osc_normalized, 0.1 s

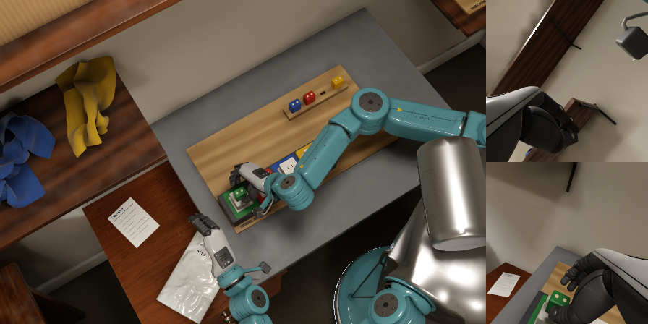R 561 145 984, 26 31 -91, 88 -47 10, 37, tips 15 21 124, 21 73 126, 4 72 126. L 565 302 1143, 89 -25 -37, -32 23 -92, 0, tips 14 -42 123, 22 -51 125, 4 -50 125. Base. Camera 214 528 2421, 25 -29 -92, -83 -56 -4

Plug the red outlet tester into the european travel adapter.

[0.003, -0.073, 0.057, -0.028, -0.059, 0.004, 0.24, 0.000, 0.000, 0.000, 0.000, 0.000, 0.000, 0.000, 0.000, 0.000, 0.000, 0.000, 0.000, 0.000, 0.000, 0.000, 1.00, 0.000, 0.000, 0.000, 0.000, 0.000, 0.000, 0.000, 0.000, 0.000, 0.000, 0.000, 0.000]
